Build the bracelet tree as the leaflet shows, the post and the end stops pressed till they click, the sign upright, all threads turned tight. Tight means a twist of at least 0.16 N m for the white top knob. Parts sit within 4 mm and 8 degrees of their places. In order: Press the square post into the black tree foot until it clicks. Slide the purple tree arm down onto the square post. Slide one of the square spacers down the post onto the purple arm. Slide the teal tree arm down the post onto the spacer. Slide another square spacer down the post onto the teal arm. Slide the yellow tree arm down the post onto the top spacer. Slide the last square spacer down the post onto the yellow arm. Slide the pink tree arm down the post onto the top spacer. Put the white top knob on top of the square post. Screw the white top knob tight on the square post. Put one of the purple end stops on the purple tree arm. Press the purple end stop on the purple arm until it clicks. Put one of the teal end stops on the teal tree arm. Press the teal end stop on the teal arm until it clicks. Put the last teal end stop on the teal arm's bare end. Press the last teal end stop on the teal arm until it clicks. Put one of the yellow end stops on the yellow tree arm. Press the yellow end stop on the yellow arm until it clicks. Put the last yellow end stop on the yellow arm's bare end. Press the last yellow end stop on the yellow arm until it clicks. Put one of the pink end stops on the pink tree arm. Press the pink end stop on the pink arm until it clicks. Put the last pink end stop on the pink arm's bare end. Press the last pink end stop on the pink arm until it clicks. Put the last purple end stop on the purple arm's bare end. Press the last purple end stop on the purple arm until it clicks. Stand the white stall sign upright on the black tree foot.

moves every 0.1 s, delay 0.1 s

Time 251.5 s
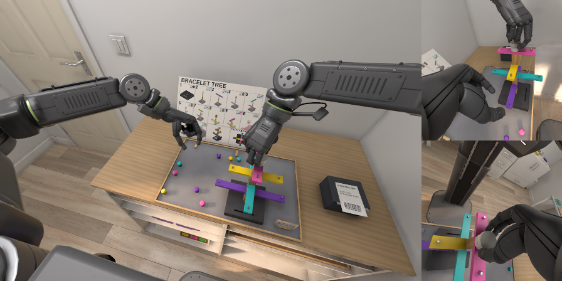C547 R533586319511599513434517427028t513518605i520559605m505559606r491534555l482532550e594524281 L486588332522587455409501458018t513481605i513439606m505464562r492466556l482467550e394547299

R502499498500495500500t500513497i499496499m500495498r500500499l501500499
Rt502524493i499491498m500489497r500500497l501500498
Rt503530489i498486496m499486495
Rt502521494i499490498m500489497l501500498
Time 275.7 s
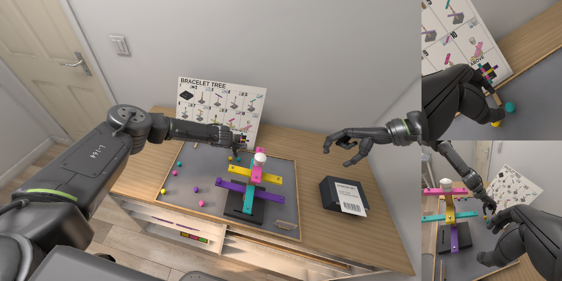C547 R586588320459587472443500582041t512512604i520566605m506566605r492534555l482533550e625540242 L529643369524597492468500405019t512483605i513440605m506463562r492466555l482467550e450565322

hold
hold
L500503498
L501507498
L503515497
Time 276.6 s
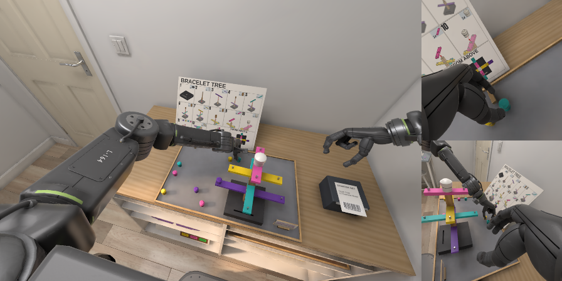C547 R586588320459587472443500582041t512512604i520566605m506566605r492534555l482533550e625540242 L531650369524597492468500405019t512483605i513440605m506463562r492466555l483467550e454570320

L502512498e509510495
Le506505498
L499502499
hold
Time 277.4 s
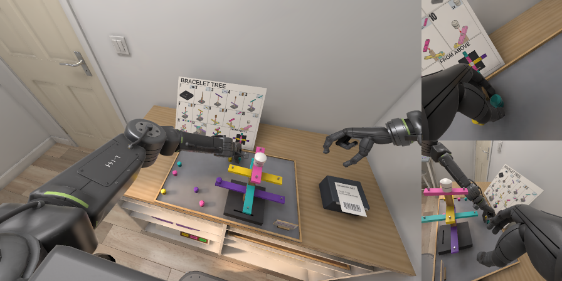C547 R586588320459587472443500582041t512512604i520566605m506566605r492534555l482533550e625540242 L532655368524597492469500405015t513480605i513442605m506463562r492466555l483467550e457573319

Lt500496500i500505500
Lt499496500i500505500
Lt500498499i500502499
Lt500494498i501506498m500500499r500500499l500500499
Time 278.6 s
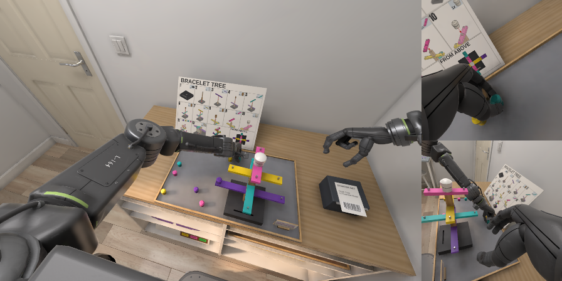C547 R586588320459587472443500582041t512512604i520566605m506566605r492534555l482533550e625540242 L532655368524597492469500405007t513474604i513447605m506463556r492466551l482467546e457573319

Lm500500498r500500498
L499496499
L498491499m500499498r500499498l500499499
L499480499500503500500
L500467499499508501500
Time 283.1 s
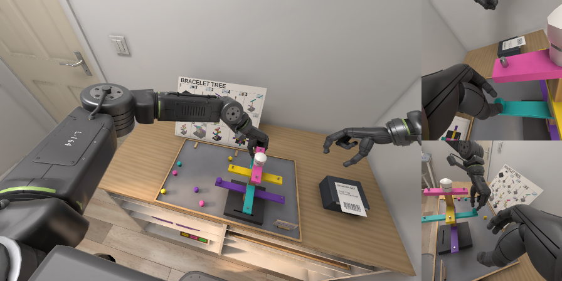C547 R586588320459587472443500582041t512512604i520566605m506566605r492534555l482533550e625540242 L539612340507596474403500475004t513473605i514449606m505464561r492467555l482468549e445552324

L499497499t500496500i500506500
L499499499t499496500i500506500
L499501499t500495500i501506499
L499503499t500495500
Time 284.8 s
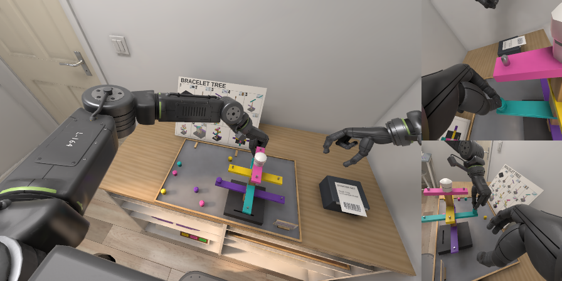C547 R586588320459587472443500582041t512512604i520566605m506566605r492534555l482533550e625540242 L540612341507596474403500475000t514467604i516458605m506463556r491465550l482466545e445553324

L499498499
L500495500
L493490505500497499500
L482486511499492497500t501491497i500508497m500500499
L465492514498484495500t501494498i500505498m499500500
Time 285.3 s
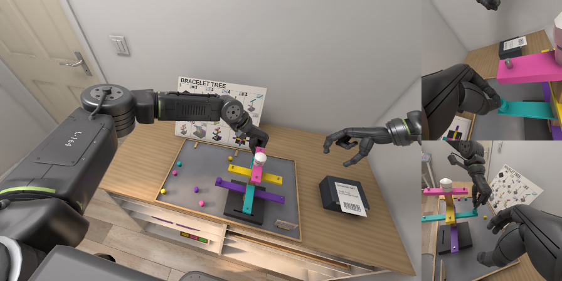C547 R586588320459587472443500582041t512512604i520566605m506566605r492534555l482533550e625540242 L539611341508596474404501474000t513466604i516459605m506463556r491465550l482466545e445552324

L449505514496476493500t500503500i498495501m499500503r500501502l501500501e447494491
L439517512495470492500t500513500i498484501m500500505r501502503l500500501e440495486
L434524510495467491500t500514500i498481501m500500505r501502503l501502503
L434526508494466490500i499484499m500500504r500501503
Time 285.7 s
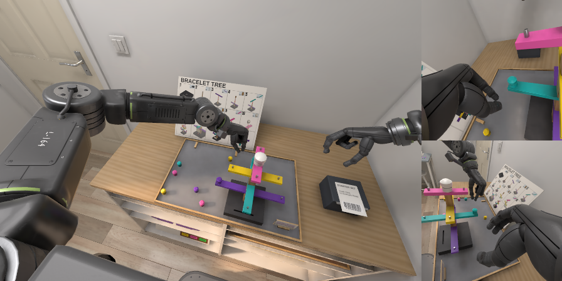C547 R586588320459587472443500582041t512512604i520566605m506566605r492534555l482533550e625540241 L521613347525594476417507444008t512476604i513447606m505463561r492467552l482467547e425550320

L435527506494467490500i499492499m500500502l501501502
L436527505494467490500l500500501
L434528506494466490500r500499501
L430529508495464490500l500500501
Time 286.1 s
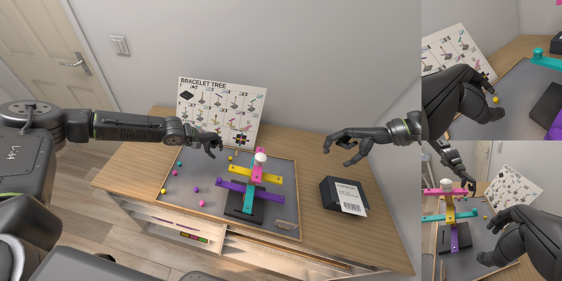C547 R586588321459587472443500582041t512512604i520566605m506566605r492534555l482533550e625540242 L503621349541589481441510420018t512481604i512439605m505463562r492467554l482468549e410554312

L427530509495462489500r500499501
L426530510495461489500l500499501
L426530510495461489500
L428530510495462490500
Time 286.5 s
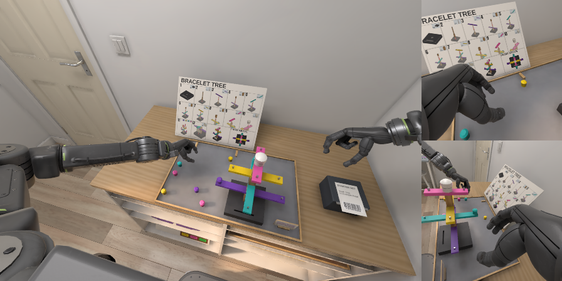C547 R586588321459587472443500582041t512512604i520566605m506566605r492534555l482533550e625540242 L477632354558581499487508401018t512482604i512439605m505463562r492466555l482467550e392570291

L432530509495463490500e483515465
L443528508495468491500e490514474
L455527508496474493500e497515483
L474524507498482495500e503517491
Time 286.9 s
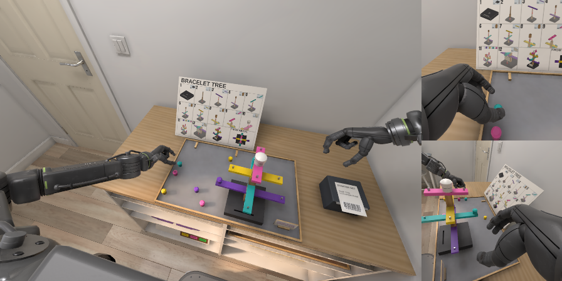C547 R586588321459587472443500582041t512512604i520566605m506566605r492534555l482533550e625540242 L459640357563576515521502402018t512482604i512439605m505463562r492466555l482467550e387573283

L492520505
L503513503500495499500
hold
hold
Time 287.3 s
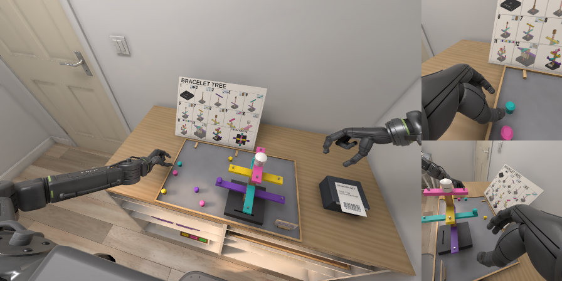C547 R586588321459587472443500582041t512512604i520566605m506566605r492534555l482533550e625540242 L455646359563574522533500405018t512482604i512439605m505463562r492466555l482467550e388578281

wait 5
L500500499
hold
hold
hold
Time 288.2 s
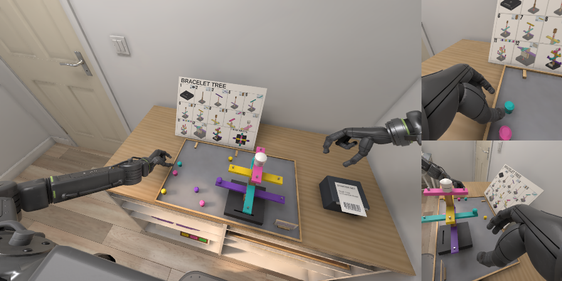C547 R586588321459587472443500582041t512512604i520566605m506566605r492534555l482533550e625540242 L456647359563574522533500406018t512482604i512439605m505463562r492466555l482467550e389579281

L503502500
L506506501500499500500
L511511503
L514516505
L516518506
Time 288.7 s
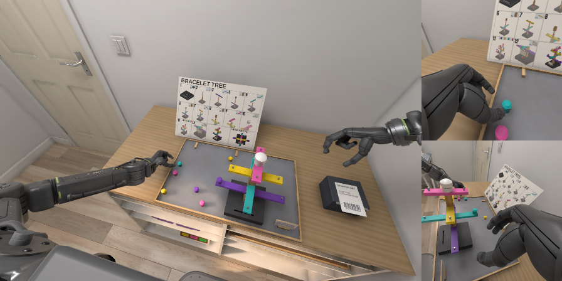C547 R586588321459587472443500582041t512512604i520566605m506566605r492534555l482533550e625540242 L459650360563574523534500406018t512482604i512439605m505463562r492466555l482467550e392583282

L516518505
L512514503
L508509502
hold
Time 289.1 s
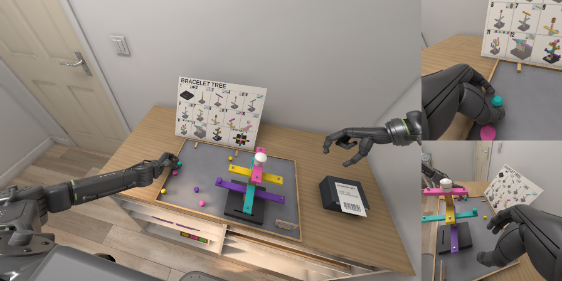C547 R586588321459587472443500582041t512512604i520566605m506566605r492534555l482533550e625540242 L463655362563574523534500406018t512482604i512439605m505463562r492466555l482467550e395587283

hold
hold
Lt500497500i500503500
Lt500495500i500505500
Lt500495500i500505500
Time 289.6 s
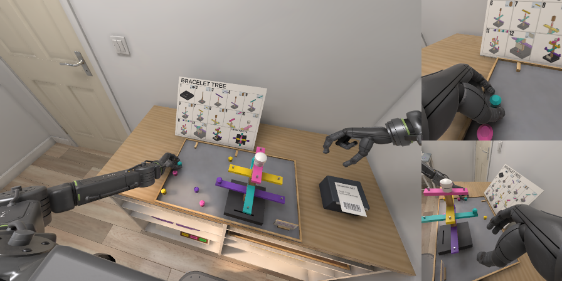C547 R586588321459587472443500582041t512512604i520566605m506566605r492534555l482533550e625540242 L464656362563574523534500406016t512480604i512441605m505463562r492466555l482467550e397589283

Lt500495500i500505500
Lt500496500i500505500
Lt500496500i500505500
Lt500498499i500503499
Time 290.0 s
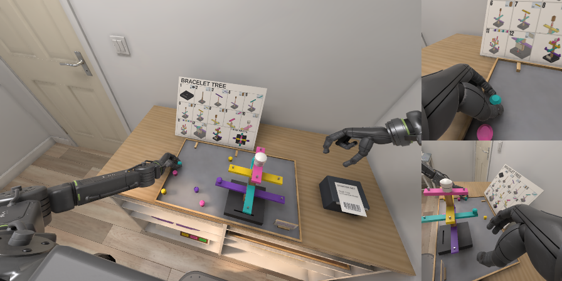C547 R586588321459587472443500582041t512512604i520566605m506566605r492534555l482533550e625540242 L464656362563574523534500406009t513476605i512446606m505463562r492466555l482467550e397589283

Lt501494498i501507498m500500499r500500499l500500499
Lt501489496i502510496m500500497r500500497l500500498
Lt501489497l501500498
Li502510497m500500497l501500498
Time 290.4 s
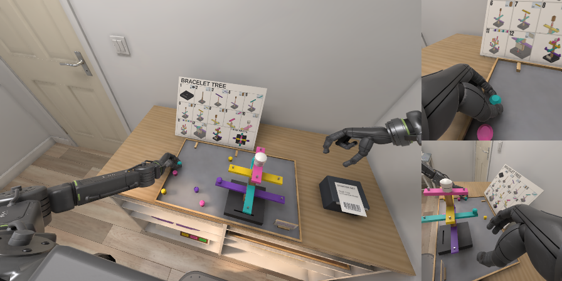C547 R586588321459587472443500582041t512512604i520566605m506566605r492534555l482533550e625540242 L464656362563574523534500406007t513475604i513447605m505463560r492466553l482467548e397589283

Lm500500497r500500498l501500498
Lt500493499i500507499r500500498
Lt501496499i500504499m500500497r500500498l500500498
Lr500499498
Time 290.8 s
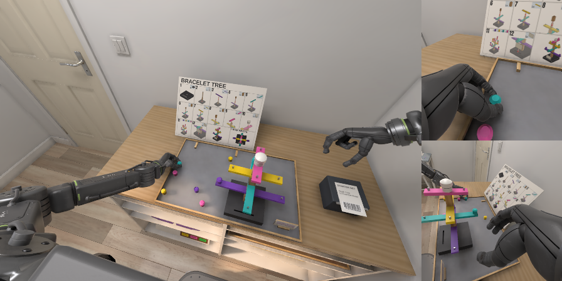C547 R586588321459587472443500582041t512512604i520566605m506566605r492534555l482533550e625540242 L464656362563574523534500406008t513475604i513447605m505463557r492466551l483467547e397589283

Lm500500499l500499499
Lt500495499
L499497499
L499492499
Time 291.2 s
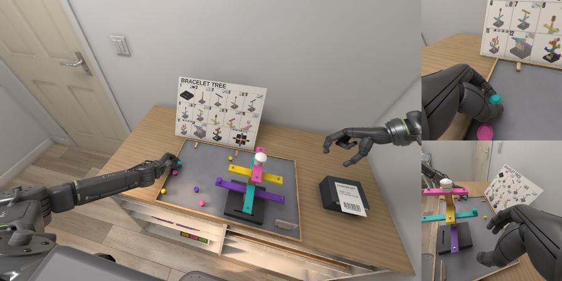C547 R586588321459587472443500582041t512512604i520566605m506566605r492534555l482533550e625540242 L464656362563574523534500406008t513475604i513447605m506463556r492465550l482466545e397589283

L501482497499500500500
L505471491498499499500
L511463482497499499500
L518462470496499499500m500500501r500500501
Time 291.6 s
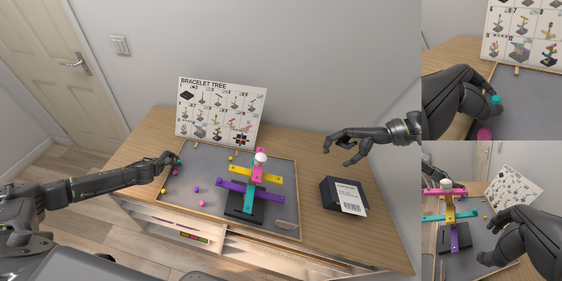C547 R586588321459587472443500582041t512512604i520566605m506566605r492534555l482533550e625540242 L464649361563574522534499406008t513475604i513446605m506463556r492465550l482466545e395586284

L524464462496500498500t501494498i501506498
L528467457496502498500t501492498i501507498m500500499r499500500e491487499
L529469455496506497500t501491498i501508498r499499498l500500499
L529471454496511497500t501491498i501509498m500500498
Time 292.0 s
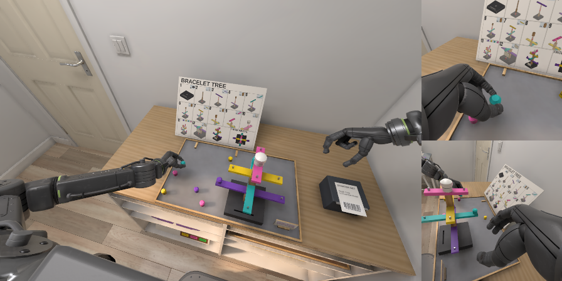C547 R586588321459587472443500582041t512512604i520566605m506566605r492534555l482533550e625540242 L472638349564574519534494406007t513475604i513447605m506463556r492465550l482466545e391580283

L530472454497518496500t501490497i501511497m500500498r500499498l500500498
L531475454498525496500r500499498
L533477455499531496500m500499498l500499499
L535479456501535497500
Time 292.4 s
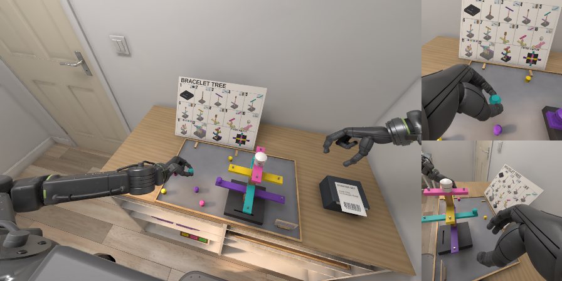C547 R586588321459587472443500582041t512512604i520566605m506566605r492534555l482533550e625540242 L482629334569572503515490402007t513474604i513447605m506463554r491464548l482466543e388576282

L538480457502535497500
L541480459503534497500
L543480460503532498500e515499523
L544481461504529499500e520502527
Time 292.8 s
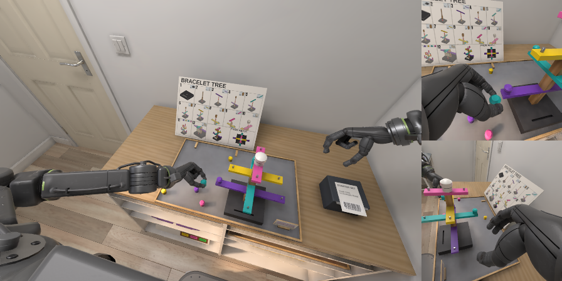C547 R586588321459587472443500582041t512512604i520566605m506566605r492534555l482533550e625540242 L495622319567571478477493403007t513474604i513447605m506462553r491464547l482465543e389573285

L545481461504527499500
L546481461504525499500
L546481462504524500500
L545482464504522501500
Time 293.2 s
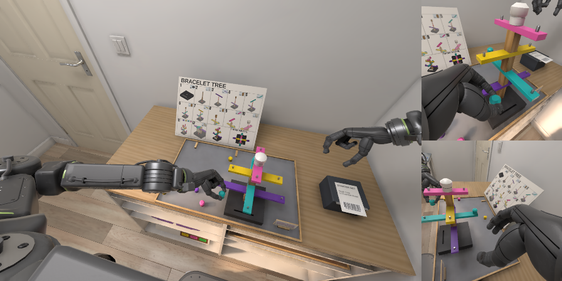C547 R586588321459587472443500582041t512512604i520566605m506566605r492534555l482533550e625540242 L510616306559572462449497414007t513474604i513447605m506462553r491464547l482465543e396575294

L543484470503520501500
L540487479503516500500
L531491490502511500500
L519497502501506500500e521496516
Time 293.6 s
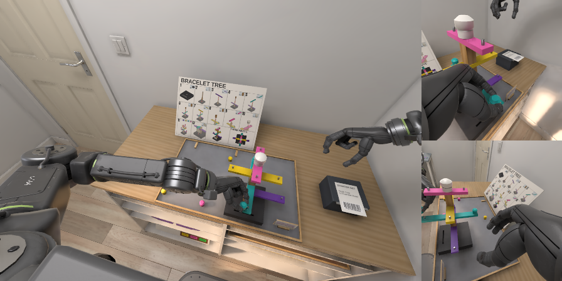C547 R586588321459587472443500582041t512512604i520566605m506566605r492534555l482533550e625540242 L523611297549574453431499427007t513474604i513447605m506462553r491464547l482465543e409578304

L508500507501503500500t500494499i501507498
Lt500496499i501505499m500501502r500500501
L499500503m500501503r500501502l501501501
Li501504499l501501502
